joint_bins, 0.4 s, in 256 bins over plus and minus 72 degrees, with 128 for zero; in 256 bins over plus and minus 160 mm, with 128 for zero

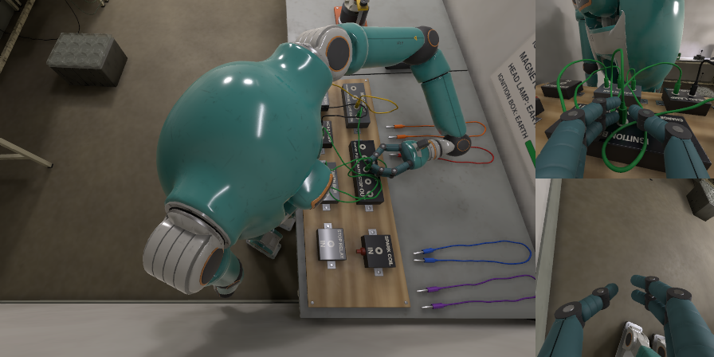R joints 22 -1 125 24 91 41 20, -128 -315 359, -67 7 -74, -38 82 43, 17, tips 0 -18 145, 12 16 146, -12 16 146. L joints 56 66 -69 84 150 -100 -34, 278 224 859, -75 -64 -14, -65 76 -3, 11, tips 0 14 145, 12 -14 146, -12 -15 147. Torso joints 451. Base. Camera 193 -199 1580, -22 29 -93, 86 50 -5

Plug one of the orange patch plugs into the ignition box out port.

128 128 128 127 128 128 129 34 128 128 128 128 128 128 128 128 128 137 137 126 130 127 127 154 34 128 128 128 128 128 128 128 128 128 128 128 128 128
